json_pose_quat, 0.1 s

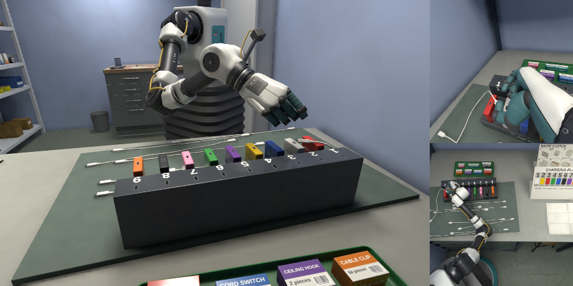R 608 -382 178, 44 56 -70, 82 -57 6, 11, tips 17 29 106, 18 65 108, 6 44 74, -10 41 66, -21 39 60. Base. Camera 813 -919 347, -59 71 -39, 77 63 -2
{"arm": {"position": [0.608, -0.382, 0.178], "rotation": [0.154, -0.811, -0.438, -0.356], "gripper": 0.011, "thumb": [0.017, 0.029, 0.106], "index": [0.018, 0.065, 0.108], "middle": [0.006, 0.044, 0.074], "ring": [-0.010, 0.041, 0.066], "little": [-0.021, 0.039, 0.060]}, "base": [0.000, 0.000, 0.000]}

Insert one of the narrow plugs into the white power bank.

{"arm": {"position": [0.616, -0.391, 0.167], "rotation": [0.111, -0.833, -0.423, -0.339], "index": [0.018, 0.066, 0.108], "ring": [-0.010, 0.041, 0.065]}}
